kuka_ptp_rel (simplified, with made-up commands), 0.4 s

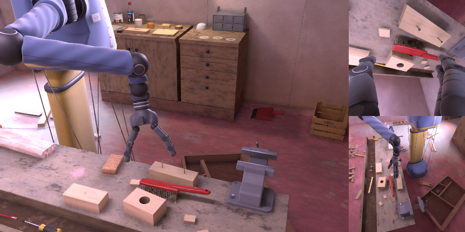R joints 91 81 -107 113 -76 -32 110, 618 -690 1033, 23 -37 -90, 96 21 16, 152, tips 0 -92 177, 15 90 178, -15 90 178. Torso joints 880. Camera 961 -1670 1775, -21 85 -49, 97 22 -3

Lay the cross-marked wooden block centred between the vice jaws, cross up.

PTP_REL {A1 -1.18, A2 9.53, A3 2.57, A4 0.09, A5 0.06, A6 6.90, A7 -2.72}
GRIP(152.2)
